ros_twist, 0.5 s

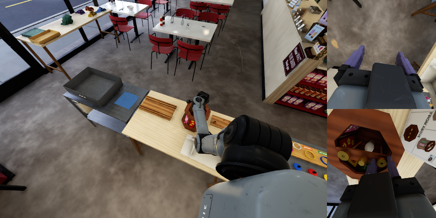R 168 -682 213, 0 0 -100, -34 94 0, 33. L 277 169 336, 18 0 -98, 0 -100 0, 94. Base. Head -66 55. Camera 190 -66 1067, 24 -52 -82, -91 -41 0

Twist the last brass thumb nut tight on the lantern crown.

right_twist: {linear: {x: -0.001, y: 0.000, z: 0.000}, angular: {x: -0.01, y: 0.01, z: 2.05}}
right_gripper: {position: 0.033}
left_twist: {linear: {x: 0.000, y: 0.000, z: 0.000}, angular: {x: 0.00, y: 0.00, z: 0.00}}
left_gripper: {position: 0.094}
cmd_vel: {linear: {x: 0.000, y: 0.000}, angular: {z: 0.000}}
head: {pan: 0.00, tilt: 0.00}
